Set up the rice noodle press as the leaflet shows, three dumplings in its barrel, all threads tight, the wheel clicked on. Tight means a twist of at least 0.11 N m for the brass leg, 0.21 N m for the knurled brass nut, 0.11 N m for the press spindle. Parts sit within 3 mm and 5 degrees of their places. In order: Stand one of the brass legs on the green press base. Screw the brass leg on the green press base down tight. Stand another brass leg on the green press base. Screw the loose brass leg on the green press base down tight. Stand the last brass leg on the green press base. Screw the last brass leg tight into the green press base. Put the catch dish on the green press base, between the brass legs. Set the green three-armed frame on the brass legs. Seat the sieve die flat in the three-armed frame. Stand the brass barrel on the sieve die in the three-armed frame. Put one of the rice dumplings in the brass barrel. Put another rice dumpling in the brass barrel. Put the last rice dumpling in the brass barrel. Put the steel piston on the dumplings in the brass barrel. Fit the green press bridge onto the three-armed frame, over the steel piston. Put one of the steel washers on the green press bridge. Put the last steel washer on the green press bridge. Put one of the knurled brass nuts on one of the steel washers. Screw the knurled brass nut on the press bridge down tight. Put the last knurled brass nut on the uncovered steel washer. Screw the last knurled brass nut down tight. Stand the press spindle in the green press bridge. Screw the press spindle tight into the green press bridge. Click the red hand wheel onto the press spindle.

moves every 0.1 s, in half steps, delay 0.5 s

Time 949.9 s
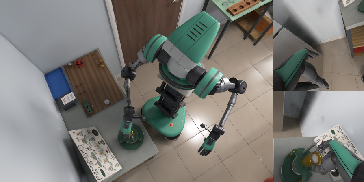C566 R466842318500600500470500405052t515514624i524580625m506580625r490540566l478539560e465815424 L601871295500600500552500585096t515512623i521399626m504394626r487393622l472396602e656805387

R497458501500502500500t500511500i500489500m500488500
R493444506500504500500t500504499i500499500m500499499l501501499
R489436517500508500500t500499500i500500501m500499500l501500500
R480434528502514501500t500498500i500501500
R469444543502520501500t500504500i500496500m500496500r500501499l500500499
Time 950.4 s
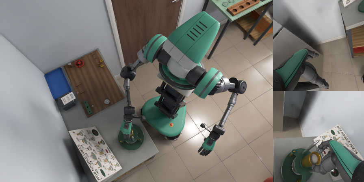C566 R466840318500600500470500405041t515519624i524575625m506575625r490540566l478539560e464814424 L601871295500600500552500585096t515512623i521399626m504394626r487393622l472396602e656805387

R459460557500526500500t500501500m500499500r500501500l500501500
R450482568500532500500t500501500i500499500
R445502575500534500500t500505499i499498499m500497499r500500499l500500499
R444522577502534501500t500501500i500499500m500499500r500500501l500499500
